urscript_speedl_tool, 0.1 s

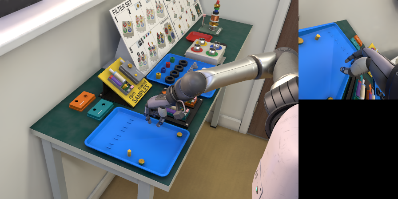R 52 640 737, -2 100 1, -90 -2 43, 8, tips 13 24 104, 13 54 106, 6 36 62, -8 34 55. Base. Camera 697, 3 60 80, 100 -6 0

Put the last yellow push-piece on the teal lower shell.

speedl(in_tool([0.218, 0.052, 0.005, 0.05, -0.01, -0.01]), a=5)
rq_move(230)
set_thumb([0.000, 0.000, 0.000])
set_index([0.000, 0.000, 0.000])
set_middle([0.000, 0.000, 0.000])
set_ring([0.000, 0.000, 0.000])
set_base([0.000, 0.000, 0.00])
